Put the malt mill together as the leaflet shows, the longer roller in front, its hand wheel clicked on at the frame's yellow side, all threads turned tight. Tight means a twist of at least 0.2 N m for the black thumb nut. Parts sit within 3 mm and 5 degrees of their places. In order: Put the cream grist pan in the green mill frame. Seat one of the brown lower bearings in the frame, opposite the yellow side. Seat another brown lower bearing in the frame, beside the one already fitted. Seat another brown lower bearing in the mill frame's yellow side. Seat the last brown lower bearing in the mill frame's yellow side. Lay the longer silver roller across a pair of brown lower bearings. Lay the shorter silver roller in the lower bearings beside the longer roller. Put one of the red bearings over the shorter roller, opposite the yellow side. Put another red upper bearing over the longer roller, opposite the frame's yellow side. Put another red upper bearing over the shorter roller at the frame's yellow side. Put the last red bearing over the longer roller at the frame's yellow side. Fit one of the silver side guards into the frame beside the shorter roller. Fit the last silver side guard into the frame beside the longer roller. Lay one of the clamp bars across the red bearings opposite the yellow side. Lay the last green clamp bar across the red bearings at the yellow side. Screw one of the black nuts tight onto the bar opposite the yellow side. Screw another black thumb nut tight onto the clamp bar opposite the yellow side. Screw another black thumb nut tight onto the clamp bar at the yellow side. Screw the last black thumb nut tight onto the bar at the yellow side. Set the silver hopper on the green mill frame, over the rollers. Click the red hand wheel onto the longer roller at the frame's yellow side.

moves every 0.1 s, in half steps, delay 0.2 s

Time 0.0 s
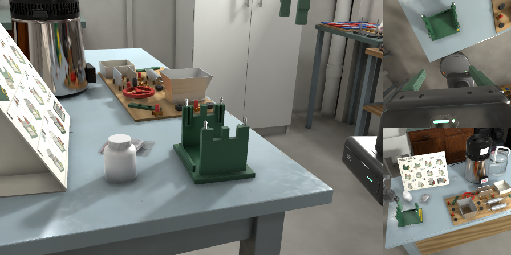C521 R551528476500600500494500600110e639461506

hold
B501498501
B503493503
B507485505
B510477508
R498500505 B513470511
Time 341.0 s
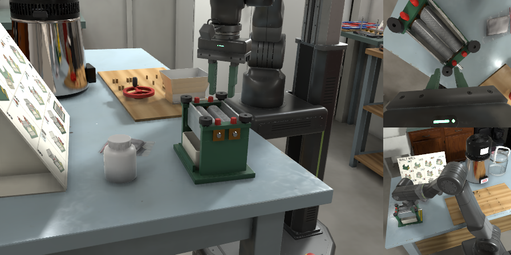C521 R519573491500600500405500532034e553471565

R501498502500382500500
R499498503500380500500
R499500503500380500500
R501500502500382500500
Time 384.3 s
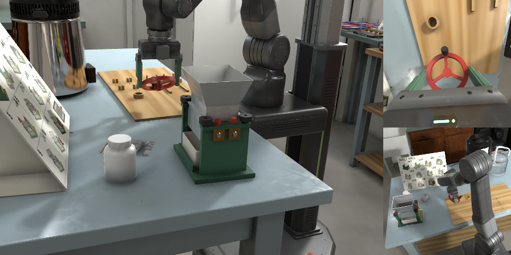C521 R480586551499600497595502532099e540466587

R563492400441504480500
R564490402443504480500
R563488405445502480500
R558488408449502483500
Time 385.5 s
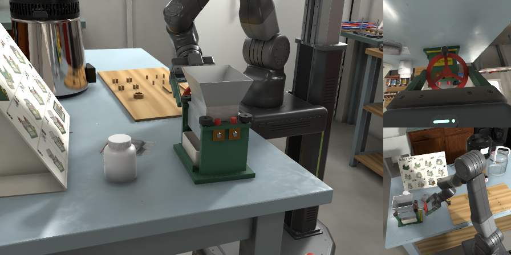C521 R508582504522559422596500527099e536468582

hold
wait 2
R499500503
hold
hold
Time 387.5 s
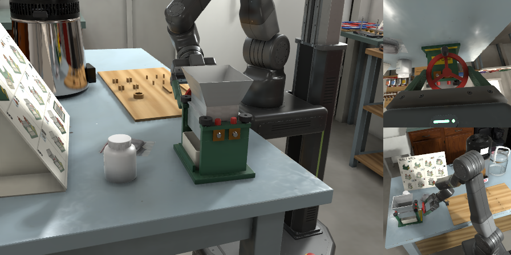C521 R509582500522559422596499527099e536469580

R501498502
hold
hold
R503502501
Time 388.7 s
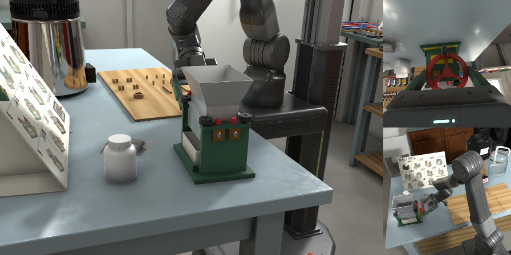C521 R510582498522559422596499527099e536469579

R502500492
hold
hold
R501500502
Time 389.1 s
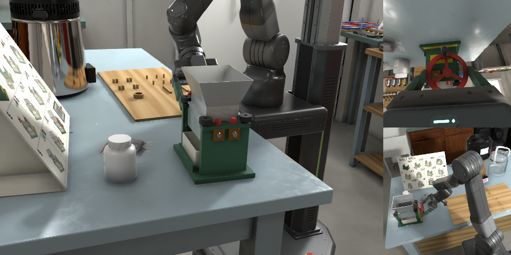C521 R510582497522559422596499527099e536469579

R499500510
R497500515
R495500519
hold
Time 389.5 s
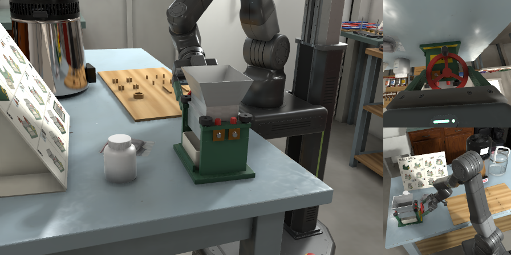C521 R510582498522559422596499527099e536469579

R500500509
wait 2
R501500502
R503500496
R503500494
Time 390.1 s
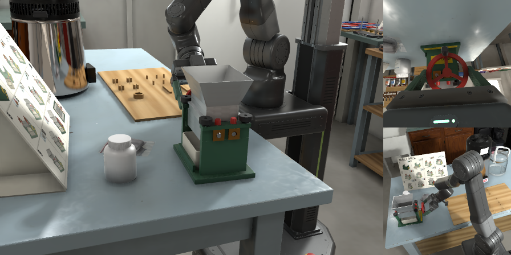C521 R510582499523558422596499527099e536469580

R503500494
hold
hold
hold
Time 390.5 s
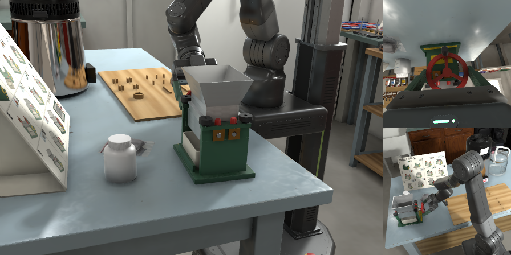C521 R510582498522559422596499527099e536469579

R502500499500500500511
hold
hold
hold
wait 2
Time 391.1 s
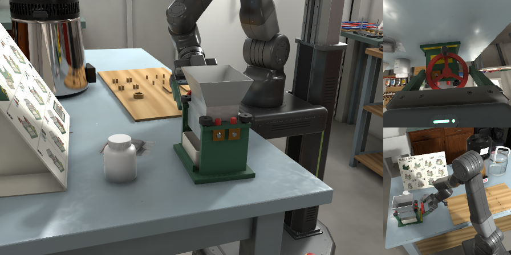C521 R510582498522559422596499527110e536469579

R498494508
R495486519
R493468529
R492446534
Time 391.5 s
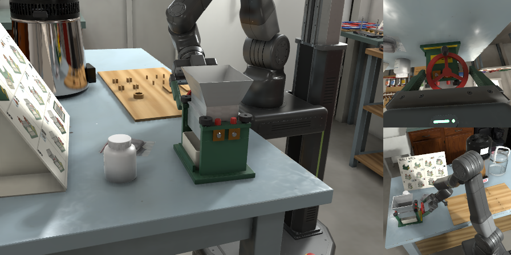C521 R510582499522559422596499527110e536469579

R493424532
R495408524
R498404513
R499414507
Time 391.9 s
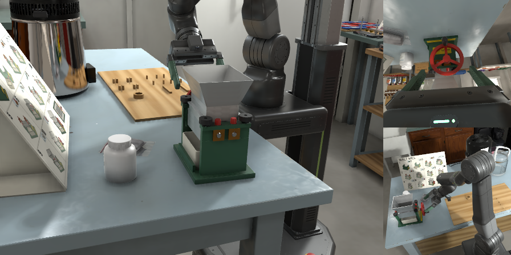C521 R508568505522559422596499527110e543465589

R499432503
R501452502
R500472500
hold
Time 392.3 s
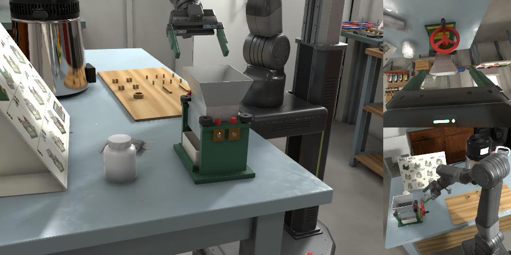C521 R507552507522559422596499527110e554462599

hold
hold
hold
hold
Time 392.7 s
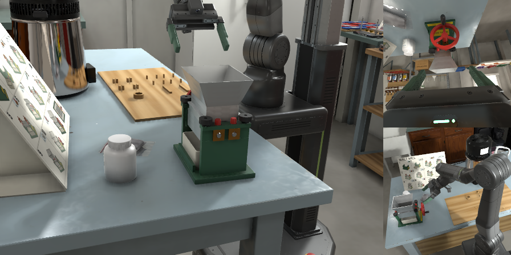C521 R508549507522559422596499527110e555461601

hold
hold
hold
hold
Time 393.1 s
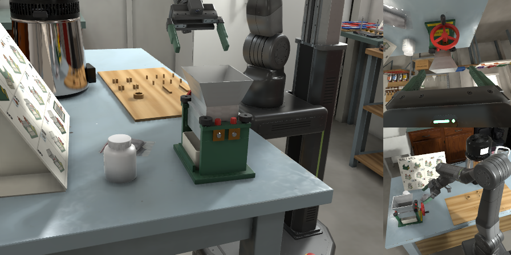C521 R507549507522559422596499527110e555461601

hold
hold
hold
hold
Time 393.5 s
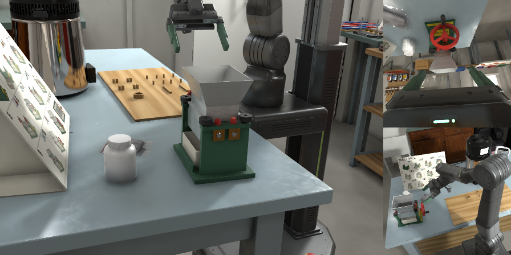C521 R507549507522559422596499527110e555461601

done
